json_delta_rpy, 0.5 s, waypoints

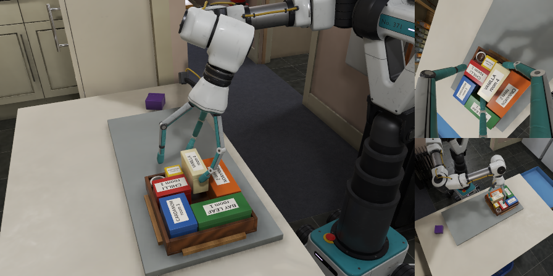R 638 -63 123, 37 -8 -93, -91 17 -38, 103, tips 0 -54 199, 53 27 200, -54 27 200. Base. Camera 920 570 645, -40 -73 -55, -88 48 -1

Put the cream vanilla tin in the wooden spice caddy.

{"arm": {"position": {"x": -0.1, "y": -2.3, "z": -33.4}, "rotation": {"roll": 0.1, "pitch": 0.0, "yaw": 0.0}, "grip": 0.50, "thumb": {"thumb_x": 0.0, "thumb_y": 0.2, "thumb_z": 0.0}, "index": {"index_x": -9.2, "index_y": -2.2, "index_z": 0.0}, "middle": {"middle_x": 9.6, "middle_y": -1.7, "middle_z": 0.1}}, "base": {"forward": 0.1, "left": -0.2, "turn_left": 0.0}}
